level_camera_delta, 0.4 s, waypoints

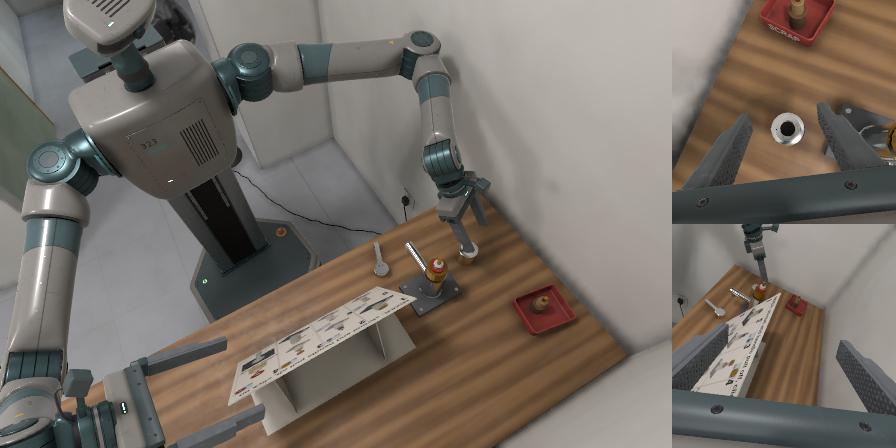R -201 633 116, 78 47 42, 58 -28 -76, 128. L 286 941 512, 42 87 -27, -54 0 -84, 77. Base. Camera 1078, -7 86 51, 100 8 0

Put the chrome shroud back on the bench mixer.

R500500500500500500500 L501602500499498499500 B500500500
